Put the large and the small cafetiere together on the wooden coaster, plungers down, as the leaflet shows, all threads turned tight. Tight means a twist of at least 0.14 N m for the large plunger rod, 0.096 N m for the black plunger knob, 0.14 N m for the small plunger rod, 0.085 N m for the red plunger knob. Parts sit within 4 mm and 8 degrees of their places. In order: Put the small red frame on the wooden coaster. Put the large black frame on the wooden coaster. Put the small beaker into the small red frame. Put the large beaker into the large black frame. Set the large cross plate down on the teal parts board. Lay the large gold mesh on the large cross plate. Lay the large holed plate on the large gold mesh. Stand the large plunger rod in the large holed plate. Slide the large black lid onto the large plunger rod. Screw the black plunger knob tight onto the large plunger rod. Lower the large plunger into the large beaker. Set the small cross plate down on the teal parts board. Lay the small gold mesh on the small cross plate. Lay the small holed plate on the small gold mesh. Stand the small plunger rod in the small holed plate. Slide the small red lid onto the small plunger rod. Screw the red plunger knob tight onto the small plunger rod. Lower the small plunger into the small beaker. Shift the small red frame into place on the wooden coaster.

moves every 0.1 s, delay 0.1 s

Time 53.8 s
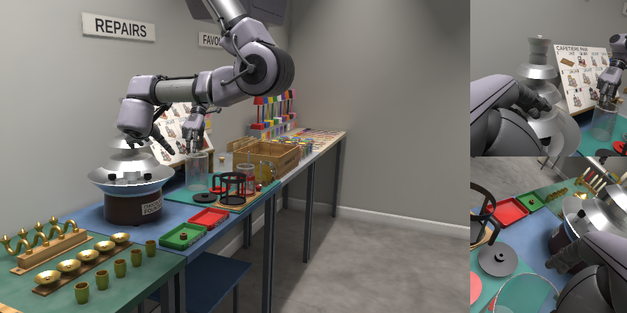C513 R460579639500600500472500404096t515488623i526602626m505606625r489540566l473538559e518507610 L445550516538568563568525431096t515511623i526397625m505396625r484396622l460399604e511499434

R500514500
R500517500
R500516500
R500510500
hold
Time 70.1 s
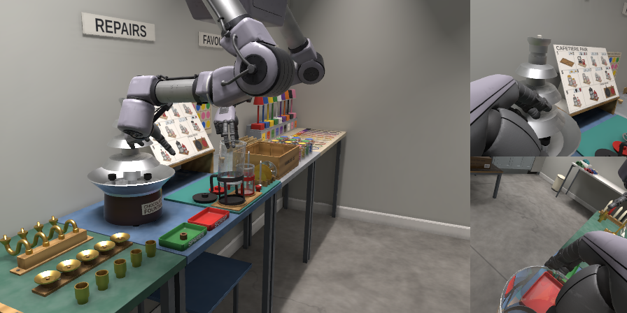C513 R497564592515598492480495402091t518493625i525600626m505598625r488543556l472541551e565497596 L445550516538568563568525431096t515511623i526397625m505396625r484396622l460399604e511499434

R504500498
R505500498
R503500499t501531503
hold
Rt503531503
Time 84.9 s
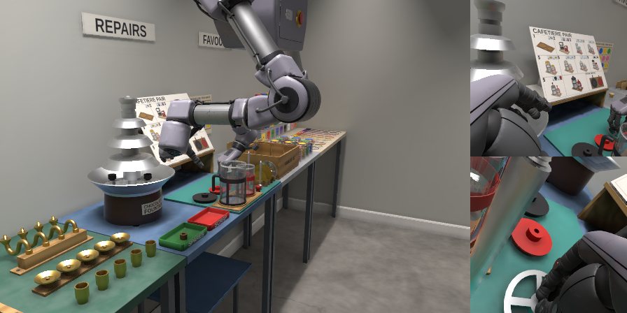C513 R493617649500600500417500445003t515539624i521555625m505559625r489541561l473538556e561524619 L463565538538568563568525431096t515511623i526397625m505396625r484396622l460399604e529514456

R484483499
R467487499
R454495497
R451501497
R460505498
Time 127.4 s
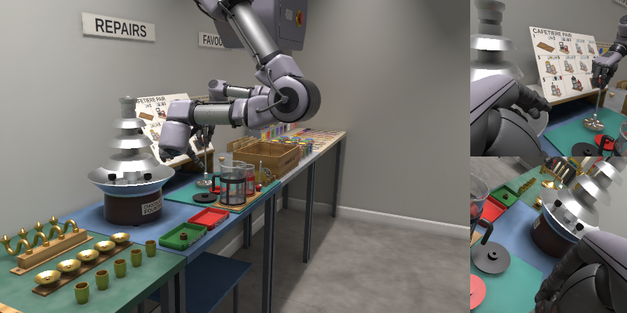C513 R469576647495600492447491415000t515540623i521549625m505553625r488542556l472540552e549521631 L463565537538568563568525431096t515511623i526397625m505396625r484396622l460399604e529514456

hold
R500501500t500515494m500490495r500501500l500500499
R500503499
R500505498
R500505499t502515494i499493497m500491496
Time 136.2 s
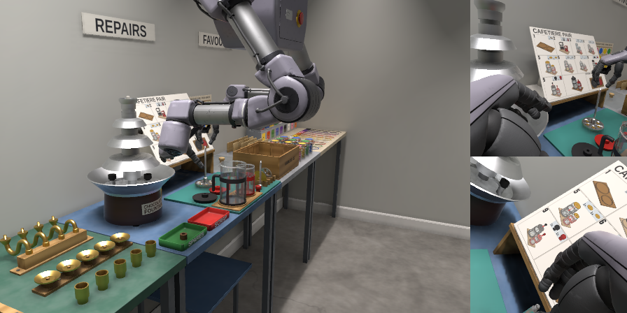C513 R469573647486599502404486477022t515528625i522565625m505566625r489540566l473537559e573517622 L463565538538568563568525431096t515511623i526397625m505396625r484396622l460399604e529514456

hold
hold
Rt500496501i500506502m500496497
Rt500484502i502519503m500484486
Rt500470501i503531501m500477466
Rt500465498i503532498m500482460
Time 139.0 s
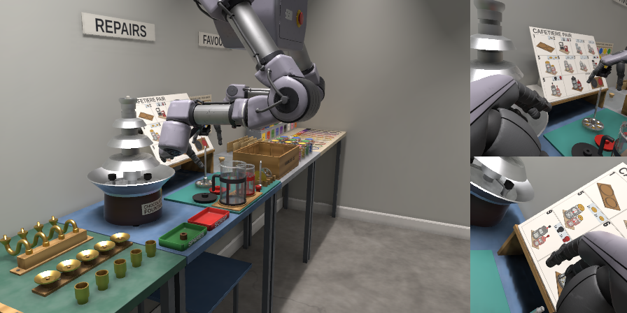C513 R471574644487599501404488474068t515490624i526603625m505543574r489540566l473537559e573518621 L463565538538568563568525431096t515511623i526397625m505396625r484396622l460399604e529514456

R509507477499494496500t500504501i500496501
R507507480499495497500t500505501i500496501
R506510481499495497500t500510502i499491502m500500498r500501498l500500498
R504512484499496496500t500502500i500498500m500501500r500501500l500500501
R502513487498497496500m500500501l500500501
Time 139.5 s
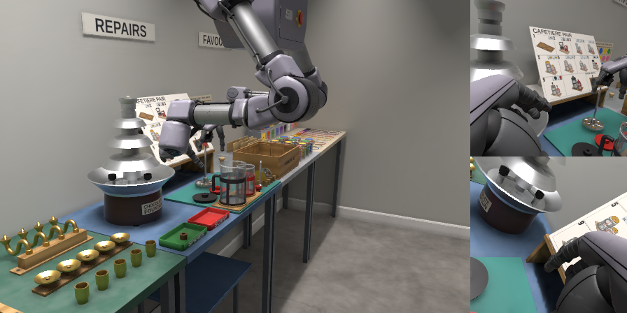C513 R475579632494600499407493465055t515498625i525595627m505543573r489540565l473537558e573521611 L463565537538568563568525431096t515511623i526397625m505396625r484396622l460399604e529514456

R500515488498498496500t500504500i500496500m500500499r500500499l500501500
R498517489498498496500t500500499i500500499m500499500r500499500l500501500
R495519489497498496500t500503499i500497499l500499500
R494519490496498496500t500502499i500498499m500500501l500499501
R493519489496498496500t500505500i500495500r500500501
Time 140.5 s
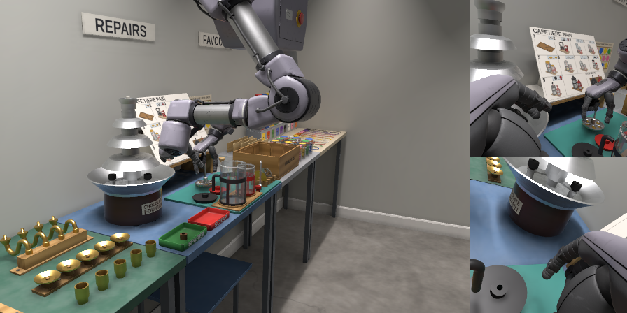C513 R470598618509598484410501457041t515508625i524584626m505544573r489540566l473538559e553532596 L463565537538568563568525431096t515511623i526397625m505396625r484396622l460399604e529514456

R497513483495496497500i500496500
R498511483496495498500t500502500i500496500
R500510484496495498500t500502500i500495500
R502509484496495498500t500503500i500495500
R503508484496495498500t500506500i500495500
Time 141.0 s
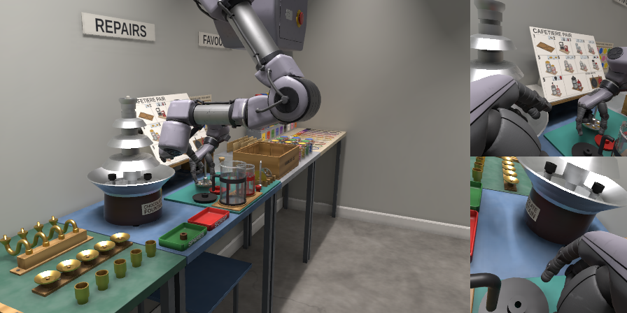C513 R469605609514596477414501450035t515511625i523579626m505544574r489540566l473538560e545534592 L463565537538568563568525431096t515511623i526397625m505396625r484396622l460399604e529514456

R504508485497496499500t500503500
R503505491498497499500t500503500
Rt500503500
R499499500500500500500t500504499i500495499r500500499
Rt500510499i499490498m500500497r500500497l500500498
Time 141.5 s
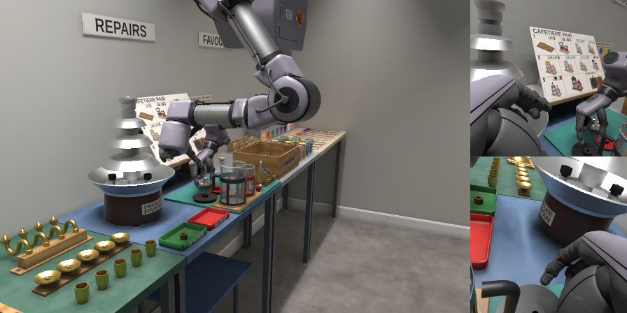C513 R470607604517595474417500445028t516516625i523575626m505544574r489540566l473538560e542534590 L463565538538568563568525431096t515511623i526397625m505396625r484396622l460399604e529514456

R500502500t499501500i500501500m500500501r500500499l500499500
R501510500m500500501r500500501l500500501
R500518500l500500501
R500522500i500502500
R499521500
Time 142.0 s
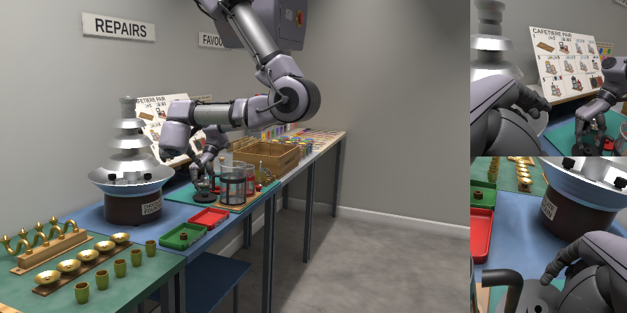C513 R470612603517595474416500445025t515518625i523575626m505544574r489540566l473538560e541534590 L463565537538568563568525431096t515511623i526397625m505396625r484396622l460399604e529514456

R500513500
hold
hold
Rt499504500i500497500
Rt499506500i500495500
hold
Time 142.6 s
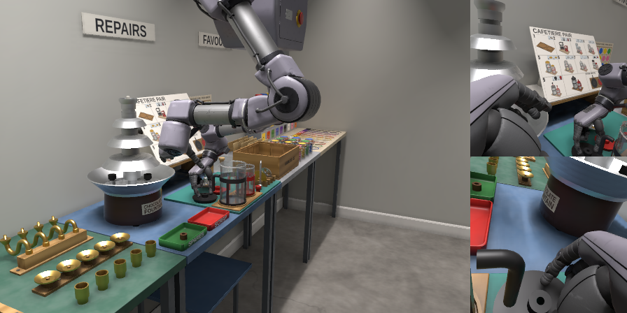C513 R470616604517595474416501445025t516518625i523574626m505544575r489540566l473538560e538534591 L463565538538568563568525431096t515511623i526397625m505396625r484396622l460399604e529514456

Ri500495500
Rt499506500i500495500
Ri500495500
Rt498507499i499495500
Rt499508499i500498500
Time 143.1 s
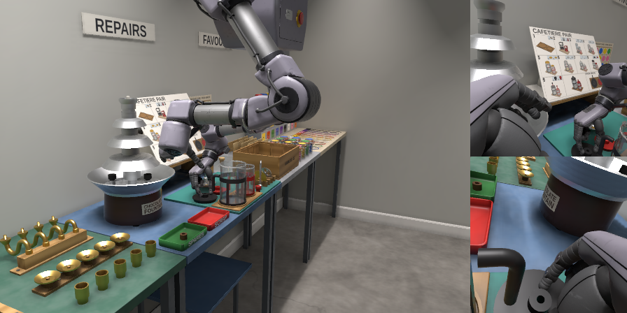C513 R470616604518595475416501445019t517520625i522566626m505544575r489540566l473538560e538534591 L463565538538568563568525431096t515511623i526397625m505396625r484396622l460399604e529514456

Ri500501500
Ri500501500
Rt498506500
Rt498505500
Rt498504500
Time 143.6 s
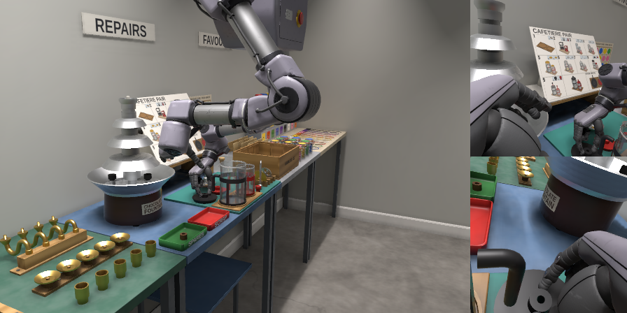C513 R470616604517595475416501445012t517528624i522566626m505544575r489540566l473538560e538535591 L463565538538568563568525431096t515511623i526397625m505396625r484396622l460399604e529514456

Rt499500500i500498500
Rt499504499i499492498m500500499r500500499l500500499
Rt500509497i499487496m500500497r500500497l500500497
Rt500513496i499484495
Rm500500497r500500497
Rm500500497r500500497l500500498
Rm500500497l500500498
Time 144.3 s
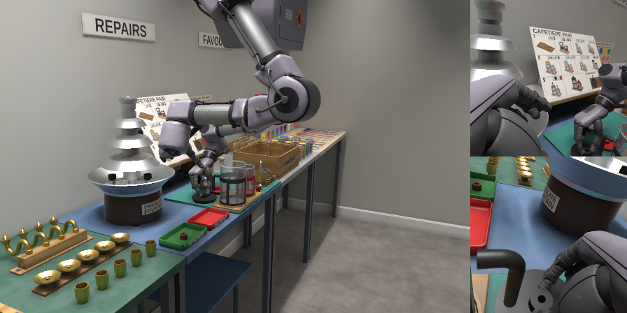C513 R470616604517595474416500445008t516531624i522564626m505544571r489540563l473538557e538535591 L463565538538568563568525431096t515511623i526397625m505396625r484396622l460399604e529514456

Rm500500497r500500497l500500498
Rm500500497r500500497l500500498
hold
R499501501m500500497r500501497l500501498
R495498502
R488496504m500500497l500501498
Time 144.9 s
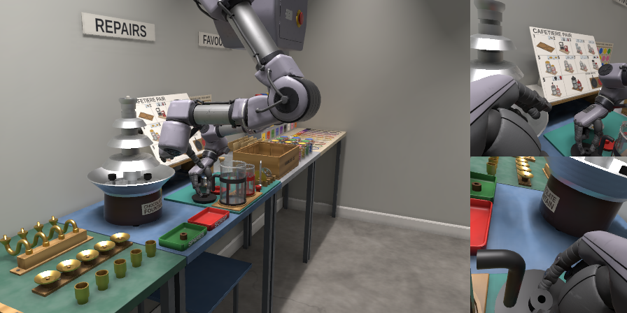C513 R469616604517595474416500445008t516531624i522564626m505544566r488540558l473538553e538535591 L463565537538568563568525431096t515511623i526397625m505396625r484396622l460399604e529514456

R482495506t502510497i499488496m500501498r500501499
R484486509500502500500t503506499i499493498m500501498l500501499
R492469512500505500500t503505499i499494498m500501500r500501500
R500457514500506500500m500500501
R503453514500506500500t502507498r500500501l500500501
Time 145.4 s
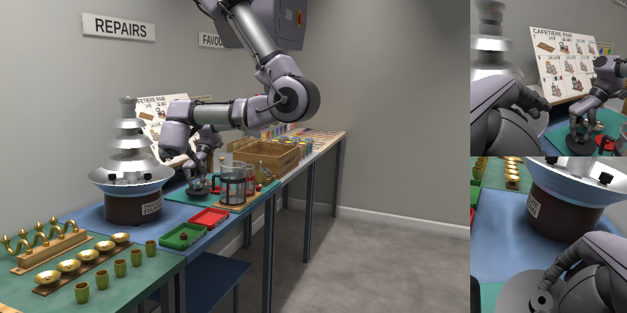C513 R463609608516595474414500448009t515530624i522564625m505545563r488542556l472539551e536535593 L463565537538568563568525431096t515511623i526397625m505396625r484396622l460399604e529514456

R503451515500507500500t502508498i499492498
R504451515499507500500t502510497i499491497m500500499l500501500
R504452515499507500500t502511497i499489497r500501499l500501499
R503453515500507500500t502512497i499488496
R504458518500508500500t502514496i499486495
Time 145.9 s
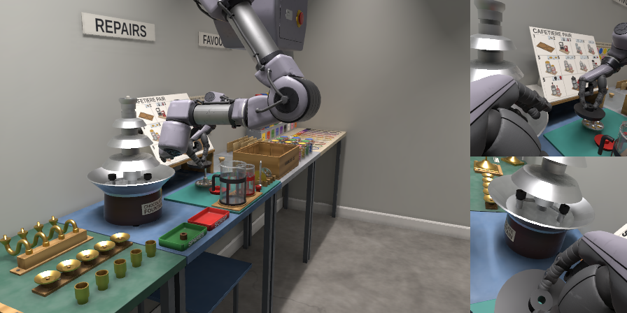C513 R464583616512595472409500459009t516530624i522564625m505545563r488542557l472540552e548532600 L463565537538568563568525431096t515511623i526397625m505396625r484396622l460399604e529514456

R505464524499511500500
R507475531499514500500
R508487537499518500500t503513496i499487496
R509495541500520500500
R509498544500521500500
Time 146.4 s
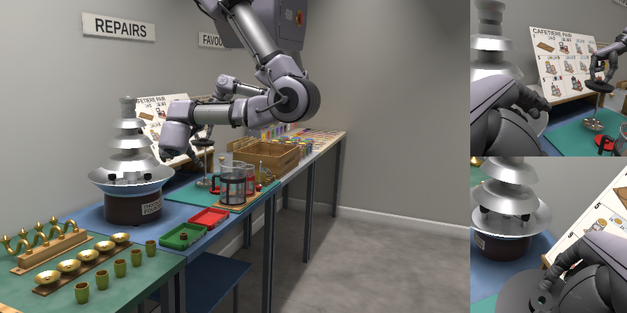C513 R468566630506595470402500482008t515530624i522563625m505545563r488543556l472540551e563523620 L463565537538568563568525431096t515511623i526397625m505396625r484396622l460399604e529514456

R510500546500522500500
R510502547500522500500
R510506545500522500500
R509511545501522500500
R507511535501517500500
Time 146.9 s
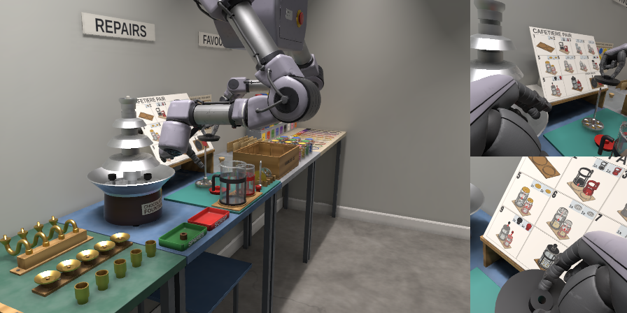C513 R473567655493595469403501522008t515531624i522564625m505545563r488543556l472540551e575507636 L463565538538568563568525431096t515511623i526397625m505396625r484396622l460399604e529514456

R504506516501508501500
Rt504511497i499488496
Rt504509498i499490497
Rt503505499i499494498
R497501494499500500500m500500501
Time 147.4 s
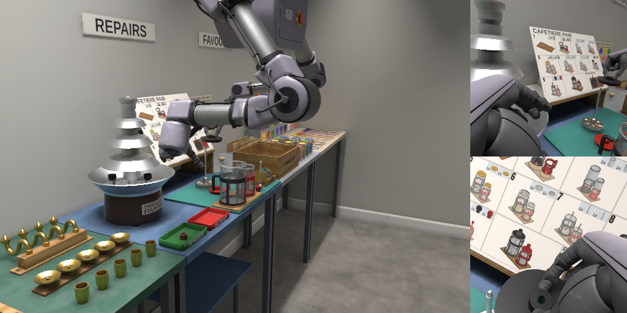C513 R475569664488595471407500537009t517530624i522564625m505545563r488543556l472540551e576505637 L463565537538568563568525431096t515511623i526397625m505396625r484396622l460399604e529514456

R493501483496500500500t501506499r500499501l500499501
R490501475494500500500
R490501474494500501500
R492502478494500501500
R494505484494499501500
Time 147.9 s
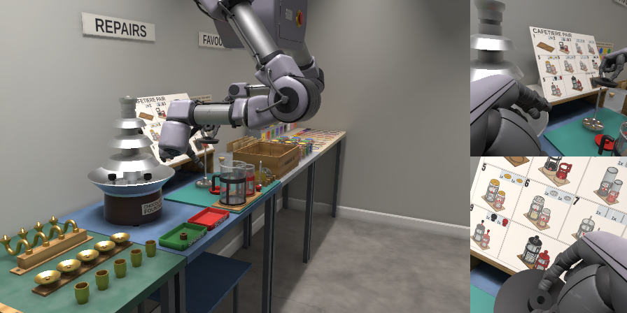C513 R471570655487593465407502537010t517529624i522564625m505545564r488542557l472539552e574511631 L463565537538568563568525431096t515511623i526397625m505396625r484396622l460399604e529514456

R496508491495499502500
R498510496495500502500
R500510499496500502500
R500508500497500501500
R501507500
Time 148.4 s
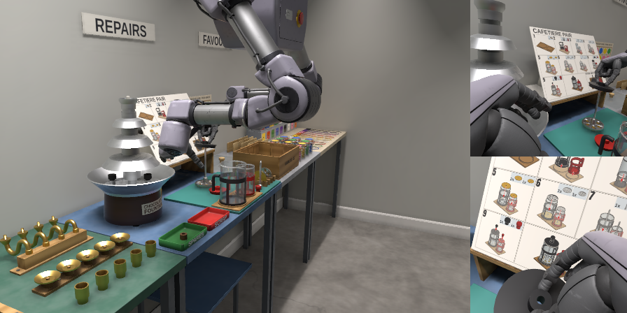C513 R469574649485588456407502536010t517529624i522564625m505545564r488542557l472539552e571515628 L463565537538568563568525431096t515511623i526397625m505396625r484396622l460399604e529514456

R501506502
R501506503
R500505502
R500503499502500499500
R500502498506500498500t500507498m500500501r500500501
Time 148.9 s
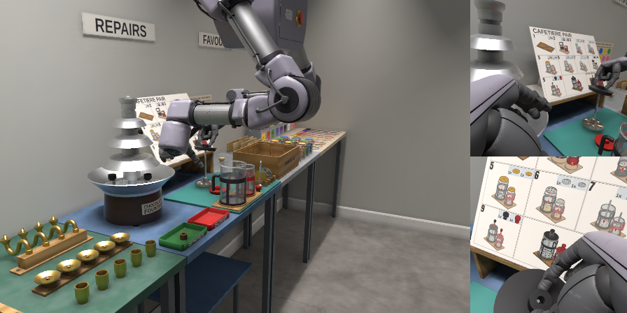C513 R469577650484588455407502536010t517529624i522564625m505545564r488542557l472539552e570516627 L463565538538568563568525431096t515511623i526397625m505396625r484396622l460399604e529514456

R499501497508500497500
R499501497508500497500
R498501497508500497500
R499502497507500497500
R499502497505500498500
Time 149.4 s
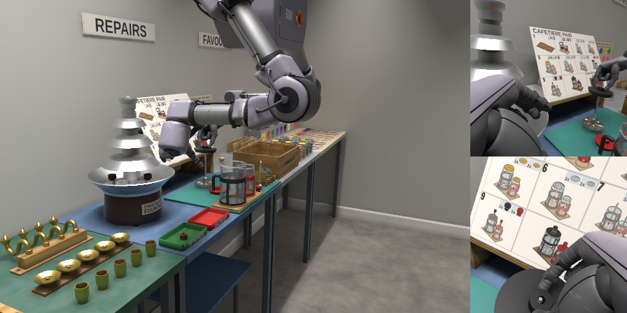C513 R469578649489594467407502537009t516530624i522564625m505545565r488542558l472539552e568520620 L463565538538568563568525431096t515511623i526397625m505396625r484396622l460399604e529514456

hold
hold
hold
hold
R500511500
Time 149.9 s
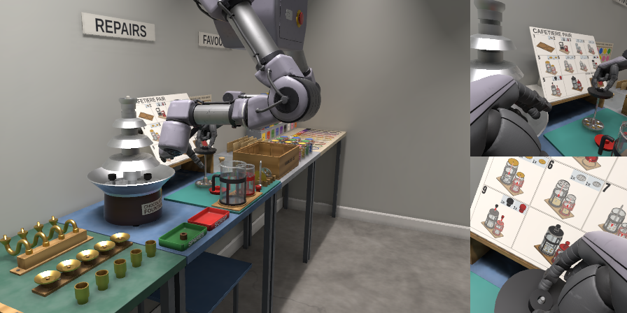C513 R469579649491595471407503537009t516530624i522564625m505545565r488542558l472539552e567522617 L463565537538568563568525431096t515511623i526397625m505396625r484396622l460399604e529514456

R500522500
R499526499
R499526500i499494499
R500527501
R500526500
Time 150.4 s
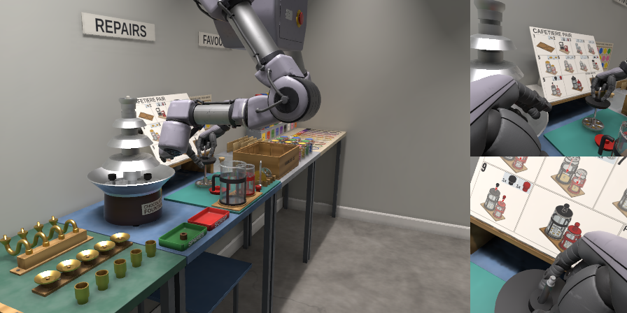C513 R468591649491595470407503537009t516530624i522564626m505545565r488542558l472539552e563525613 L463565537538568563568525431096t515511623i526397625m505396625r484396622l460399604e529514456

R500527500
R500526500
R500523501i499493498
R500521500501500499500t502508498i499492497m500500499r500500499
R500516500t502507498i499493498
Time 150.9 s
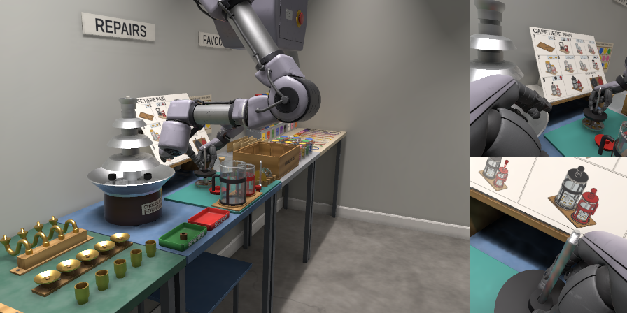C513 R469605649491595471407503537009t516530624i522564626m505545565r488542558l472539552e557529610 L463565538538568563568525431096t515511623i526397625m505396625r484396622l460399604e529514456

R500511500
R500505501t501506499i499494499
R500502500m500500501
Rr500500501
hold
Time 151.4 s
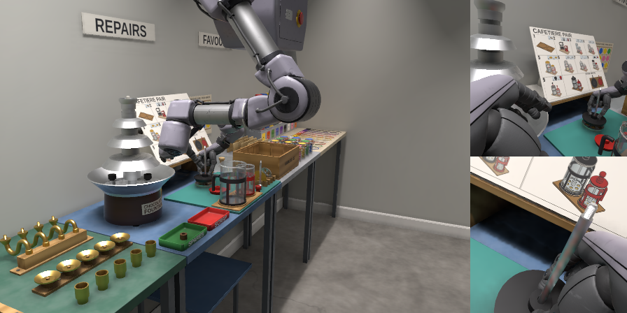C513 R469609649492595471407503537009t516530624i522564626m505545564r488542557l472539552e553530609 L463565538538568563568525431096t515511623i526397625m505396625r484396622l460399604e529514456

hold
Rt501505499i499496499
Rt501502500i500498500
Rt500499500i500501500
hold
Rt500499500i500501500
Rt500499500i500501500
Rt500497500i500503500
Rt500494500i501506500m500499503r500499502l500499502
Rt500492500i501507500m500499505r500499505l500499504
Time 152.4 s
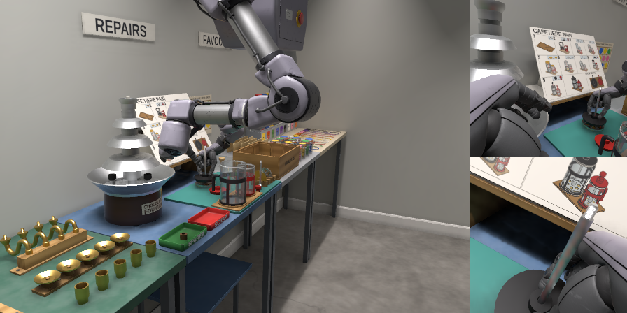C513 R469609649492595471407503537014t516527625i522567626m505545565r488542558l472539552e554530609 L463565537538568563568525431096t515511623i526397625m505396625r484396622l460399604e529514456

Rt499494500m500500506r500499505l500499505
Rm500500506r500499505l500499505
hold
Rr500499503
Rm500500501l500500501
Rm500500501r500500501
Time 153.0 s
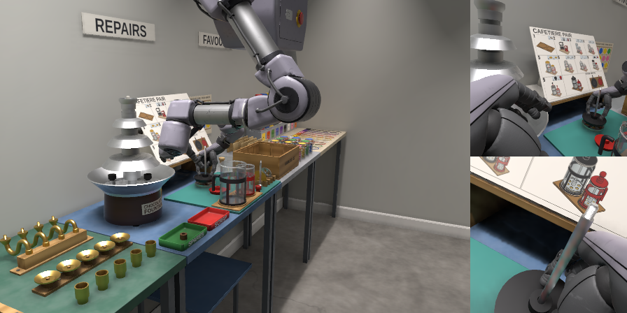C513 R469609649492595471407503537024t515520625i523574626m505544573r489540566l473538559e554530609 L463565537538568563568525431096t515511623i526397625m505396625r484396622l460399604e529514456

hold
R500499502
R503496509
R506492517
R508488521
R508483522
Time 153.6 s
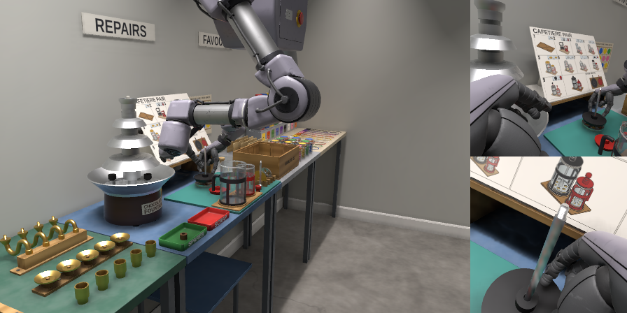C513 R470607654492595471407503537024t515520625i523574626m505544574r489540566l473538559e555528612 L463565537538568563568525431096t515511623i526397625m505396625r484396622l460399604e529514456

R509477522
R508474521
R505482513
hold
R500500499
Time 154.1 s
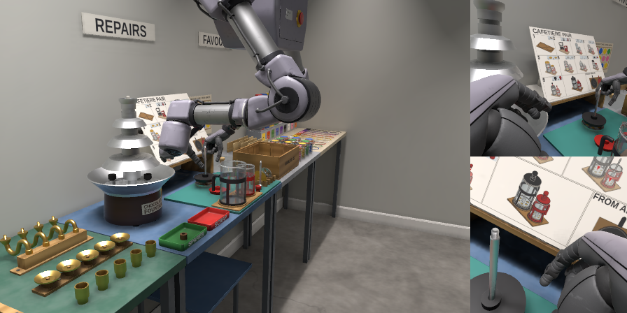C513 R474596663492595471407503537024t515520625i523574626m505544574r489540566l473538559e562522622 L463565538538568563568525431096t515511623i526397625m505396625r484396622l460399604e529514456

hold
hold
hold
Rt500499500i500502500m500500501
Rt500492501i501509501m500501511
Rt500481501i502518501m500512533
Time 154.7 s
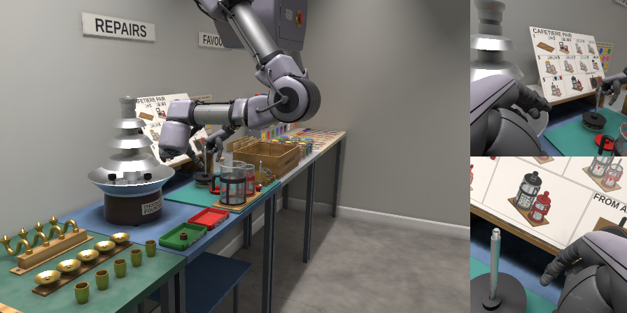C513 R474596663492595471407503537025t515519625i523575626m505544575r489540566l473538559e562522623 L463565537538568563568525431096t515511623i526397625m505396625r484396622l460399604e529514456

Rt500473499i502526499m500541547
Rt500476497i502523497m500554539
Rm500550518
Rm500528502
Rm500512499
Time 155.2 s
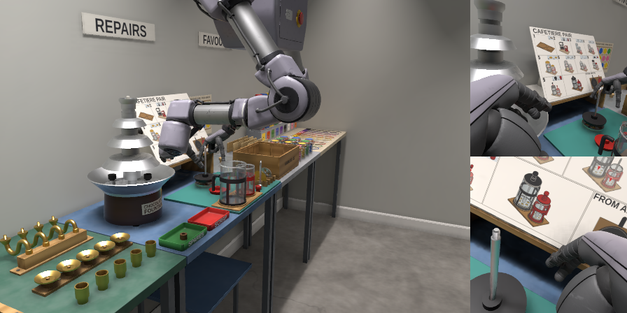C513 R474596663492595471407503537096t515489623i526605625m505599626r489540566l473538559e562522623 L463565537538568563568525431096t515511623i526397625m505396625r484396622l460399604e529514456

Rt500499500
Rm500502500
hold
hold
hold
Rm500502500
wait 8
R510504503500496497500t500502501i500498501m500498500
R520509505501492494500t500505501i500495501
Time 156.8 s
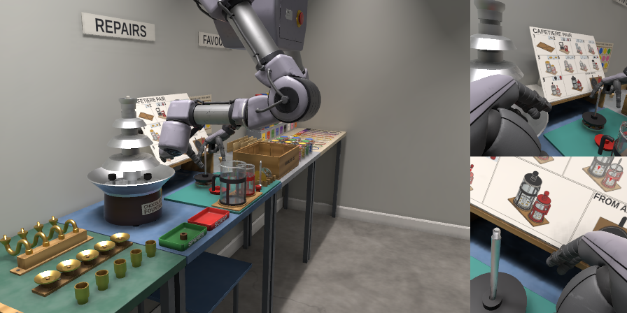C513 R475597663492595471407503536096t515488623i526605624m505607625r489540566l473538559e562522623 L463565537538568563568525431096t515511623i526397625m505396625r484396622l460399604e529514456

R524510507502491494500m500495500
R522509507502491494500t500505501i500495501m500495500
R520508509501490495500t500505501i500500499
R516507510501491496500m500495500
R514506511501492497500i500504498m500495500
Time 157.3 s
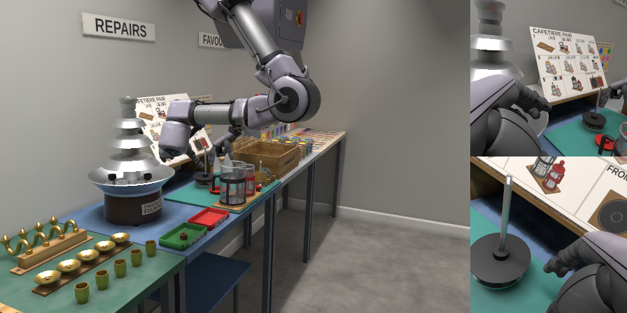C513 R487602667507596473403513520088t515494624i525595627m505600625r489540566l473538559e563519627 L463565537538568563568525431096t515511623i526397625m505396625r484396622l460399604e529514456

R511505512501493498500i500503498m500495500
R509505514501493499500i500499498m500495500
R507504514502493500500t500498499i501507498m500495500
R505503514502494501500t500495499i501509498m500495500
R504503514502494502500t500501500i500504499m500498500
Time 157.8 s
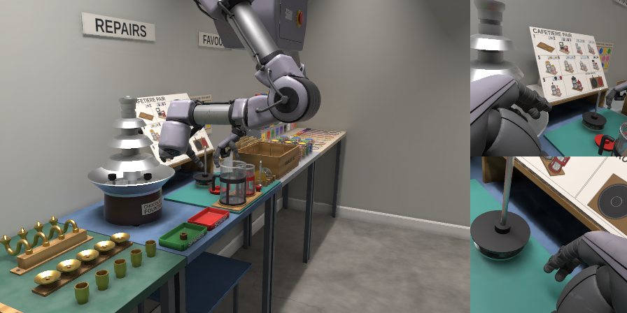C513 R493604674513597477401514507084t515496625i525598626m505592625r489540566l473538559e560517632 L463565537538568563568525431096t515511623i526397625m505396625r484396622l460399604e529514456

R504503515502494503500t500509501i500496501m500497500r500500498l500500499
R504502514502495504500t500503500i500497500r500500501l500500501
R506502513503495504500t500503499i500499498m500495500r500500501
R507502512504494504500t500503499i500498498m500495500r500500501l500500501
R509502511505494504500t500508500m500495500
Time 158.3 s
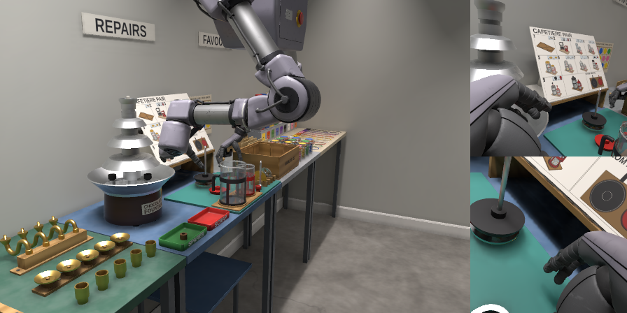C513 R495606681509598483400508497076t515499625i525595627m505587625r489540566l473538560e557516637 L463565537538568563568525431096t515511623i526397625m505396625r484396622l460399604e529514456

R512502511505494504500t500510500i500495499m500495500
R515502510505494504500t500511500i499493500m500495500
R516501510506494504500t500510500i499490500m500495500
R517501509507493504500t500509500i499489500m500495500
R518501508507493504500t500503500i499490500m500495500
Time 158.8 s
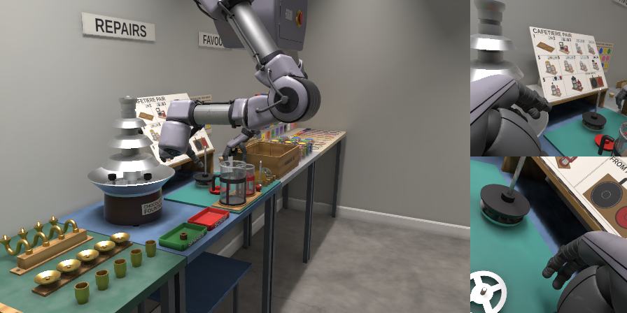C513 R502607687502600495401502485053t515514625i524584626m505580625r489540566l473538560e559512640 L463565537538568563568525431096t515511623i526397625m505396625r484396622l460399604e529514456

R511501505t500502500i500496500
Rt500499500m500499500
R499500500500500500500t500505499i500498499m500497499r500500499l500500499
Rt500501500i500498500m500500499r500500499
R501502500t500503500i500498500m500498500
